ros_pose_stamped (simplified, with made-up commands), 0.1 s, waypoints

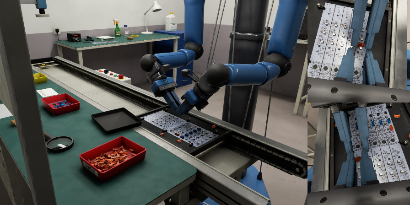R 389 -70 837, 13 75 -64, 99 -17 0, 13. L 395 -35 831, -11 -63 -77, -98 18 0, 21. Base. Camera 1154 443 1215, -72 -59 -37, -64 77 0
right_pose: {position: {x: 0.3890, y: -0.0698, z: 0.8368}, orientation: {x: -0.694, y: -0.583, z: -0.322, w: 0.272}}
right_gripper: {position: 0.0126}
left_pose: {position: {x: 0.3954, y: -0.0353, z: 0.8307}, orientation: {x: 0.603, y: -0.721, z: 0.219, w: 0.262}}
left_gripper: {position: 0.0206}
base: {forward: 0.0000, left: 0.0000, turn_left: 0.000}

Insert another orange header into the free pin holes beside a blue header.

right_pose: {position: {x: 0.3883, y: -0.0697, z: 0.8364}, orientation: {x: -0.692, y: -0.586, z: -0.324, w: 0.270}}
right_gripper: {position: 0.0000}
left_pose: {position: {x: 0.3933, y: -0.0422, z: 0.8287}, orientation: {x: 0.603, y: -0.721, z: 0.219, w: 0.261}}
base: {forward: 0.0001, left: 0.0001, turn_left: 0.000}
